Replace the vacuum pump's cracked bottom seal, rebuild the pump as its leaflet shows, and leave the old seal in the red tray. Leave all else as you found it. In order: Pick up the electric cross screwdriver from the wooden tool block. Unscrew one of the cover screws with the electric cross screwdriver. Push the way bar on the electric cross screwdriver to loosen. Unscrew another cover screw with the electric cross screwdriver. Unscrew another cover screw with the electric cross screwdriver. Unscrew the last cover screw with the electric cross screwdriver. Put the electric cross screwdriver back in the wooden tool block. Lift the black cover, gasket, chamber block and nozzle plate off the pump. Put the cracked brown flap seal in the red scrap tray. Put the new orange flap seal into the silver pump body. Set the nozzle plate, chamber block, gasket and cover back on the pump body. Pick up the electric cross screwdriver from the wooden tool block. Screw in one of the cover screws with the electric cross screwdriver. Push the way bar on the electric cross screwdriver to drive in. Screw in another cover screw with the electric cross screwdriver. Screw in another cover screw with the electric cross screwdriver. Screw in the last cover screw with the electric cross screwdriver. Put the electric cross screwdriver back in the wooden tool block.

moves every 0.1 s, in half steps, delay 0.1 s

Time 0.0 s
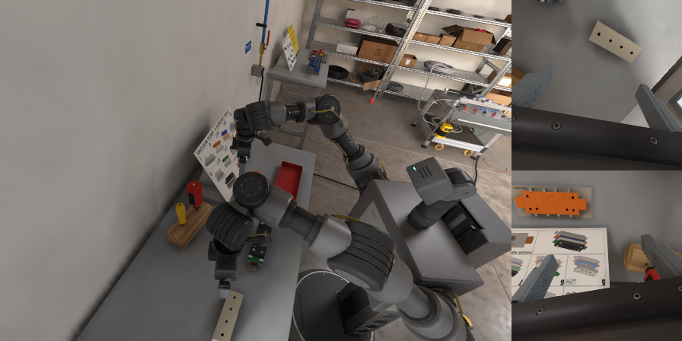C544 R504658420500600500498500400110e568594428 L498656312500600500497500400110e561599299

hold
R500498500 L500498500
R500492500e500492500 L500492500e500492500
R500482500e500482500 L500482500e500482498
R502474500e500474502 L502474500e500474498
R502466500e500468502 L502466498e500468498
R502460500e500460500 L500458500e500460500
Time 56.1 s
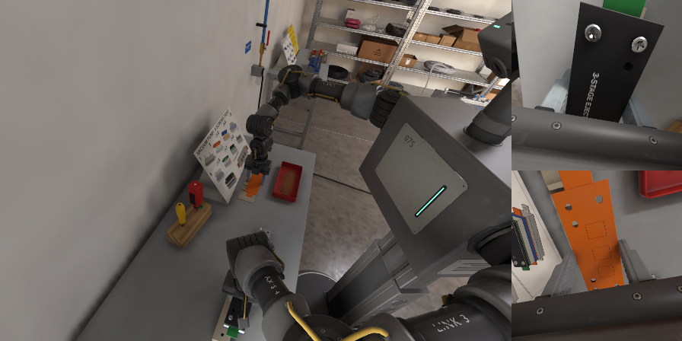C544 R521691426500600500596500472055e545591473 L511687303500600500404500528056e530588254

R513500387e441512416
R513500385e443512408
R513500383e448518404
R511498385e454516399
R513500383e457512395
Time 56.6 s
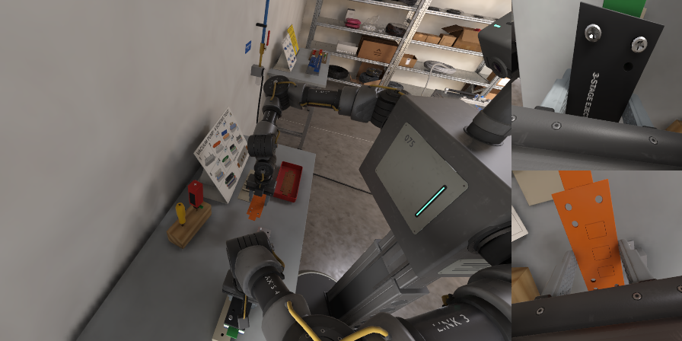C544 R524692400500600500596500472055e531595451 L511687304500600500404500528056e530588254

R513500383e463510389
R513500387e467494384
R512502401e476492396
R510508419e485500417
R506516449498500500500e496512450
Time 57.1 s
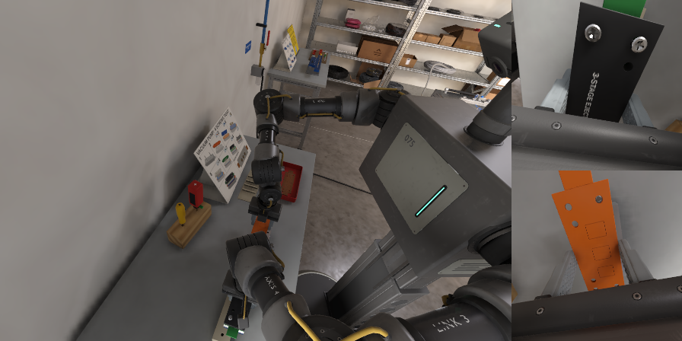C544 R527692369500600501596500472055e522596423 L511687303500600500404500528056e530588254

R504522472e502520472
R501516492e503514488
hold
R500500500
hold
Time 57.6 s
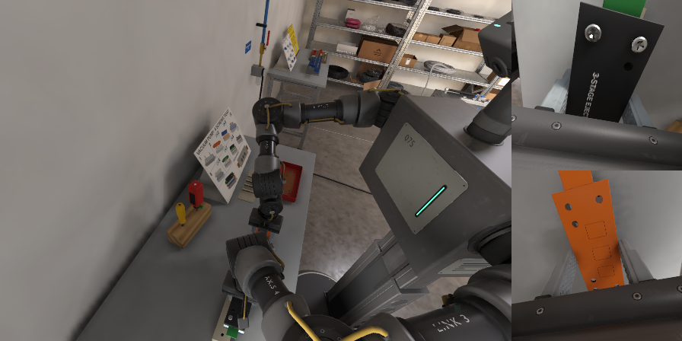C544 R528696362500600500596500472055e522599416 L511687304500600500404500528056e530588254

hold
hold
R502498502
R502500502500500500490
R504504502
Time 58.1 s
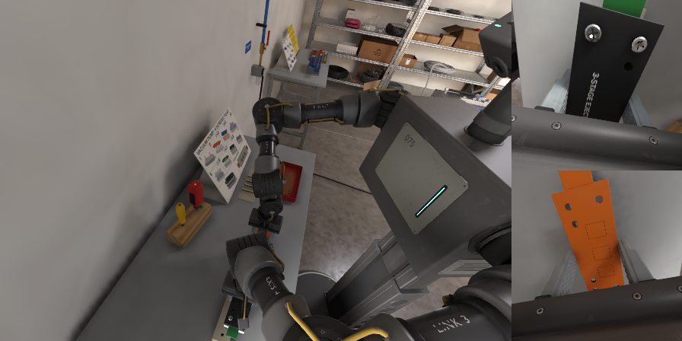C544 R528696362500600500596500472055e522599416 L511687303500600500404500528056e530588254

R504510502
R504514502
R502518502
R502526502
R502534500
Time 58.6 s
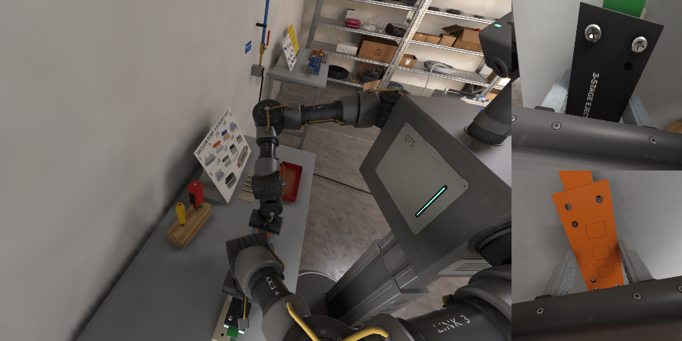C544 R528698362500600500596500472055e523601416 L511687303500600500404500528056e530588254

R502540500
R500538500
R502532502
R502522502500500500515
R502512500
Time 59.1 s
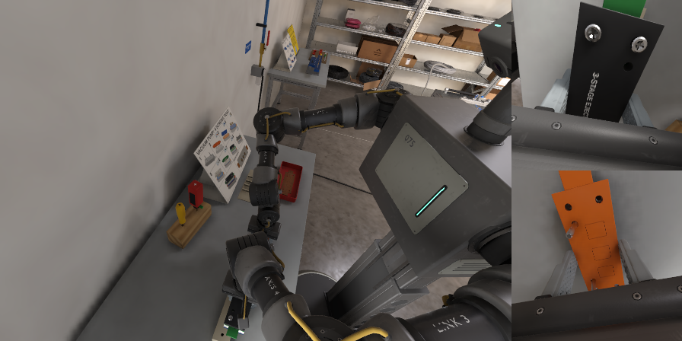C544 R528707362500600500596500472055e525608415 L511687303500600500404500528056e530588254

hold
hold
hold
hold
R500476502
R500450502
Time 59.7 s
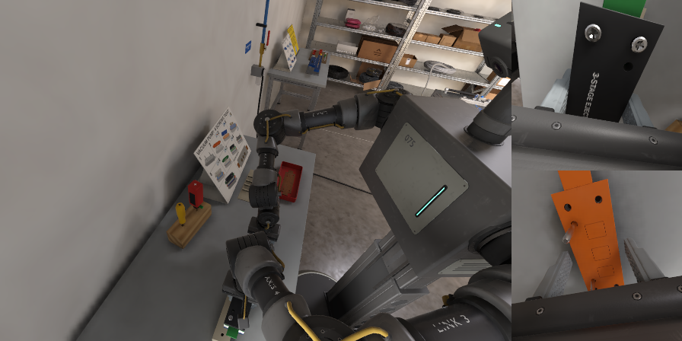C544 R528709362500600500596500472070e525609415 L511687303500600500404500528056e530588254

R500420500e482440505
R500406500500502500500
R490408505500508500500
R485422509502516500500e489436511
R475436512502528500500e491432507
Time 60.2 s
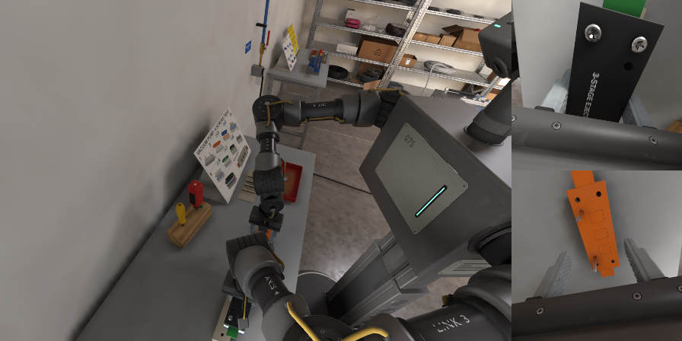C544 R527691363500600500595500470070e522596417 L511687303500600500404500528056e530588254

R469444513500536500500e493438511
R465448515500542500500
R463450517500542500500
R461450517500542500500e501450518
R461452519500542500500e501446514
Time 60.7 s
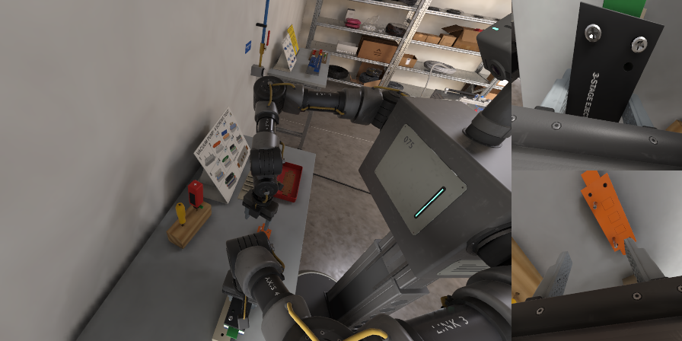C544 R521678365500600500584500446070e520583421 L511687303500600500404500528056e530588254

R459452519500542500500e503448512
R461454517500540500500e503464516 L502496504
R457456519500542500500e505468512 L508496519
R455460520500542500500e505458508 L513494543
R454464522500542500500e504462506 L522494572
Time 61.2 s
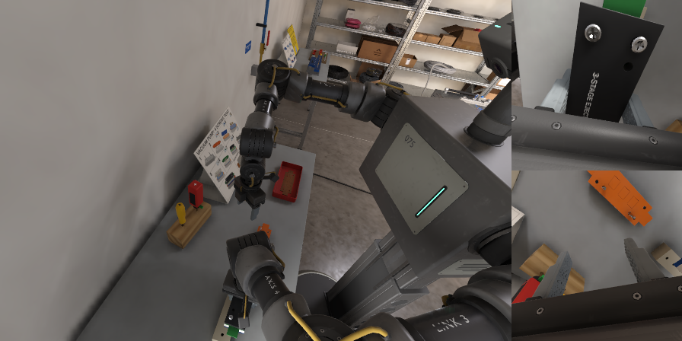C544 R509665370500600500557500418070e521572425 L511687305500600500404500528056e529588255

R452464522500542500500 L528492594
R454472524500542500500 L532496604
R452476524500540500500 L532496604
R452480522500540500500 L532494604
R450482522500542502500 L532494602
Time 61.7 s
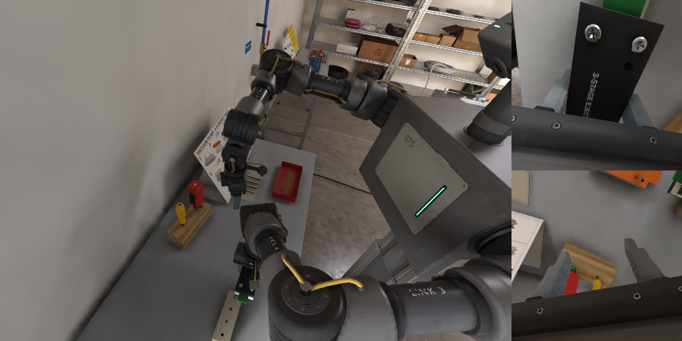C544 R497658376500600500524500403070e522566426 L517687326500600499404500528056e527591273

R449484520500542502500 L532494604
R448486522500542500500 L532496602e512506595
R448488524500540500500 L530496600e516502595
R446492524500540502500 L529500592e519502591
R444494525500542502500 L522512569
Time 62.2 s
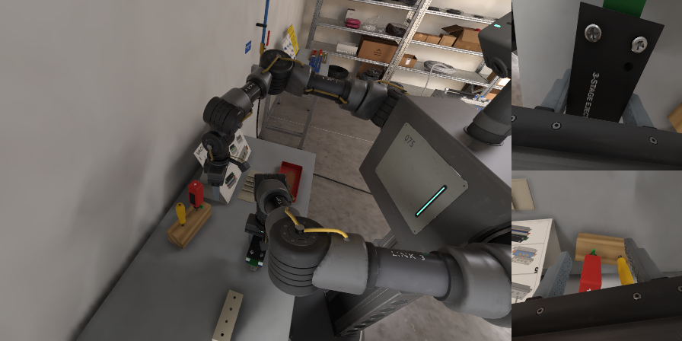C544 R484654381501600500488500401070e521566425 L525687352500600499404500528056e529593297

R442494523502542500500 L515526543
R449494520502536500500 L505534518
R459496513500528502500 L502530504
R475498510500518502500 L502518500
L502504500
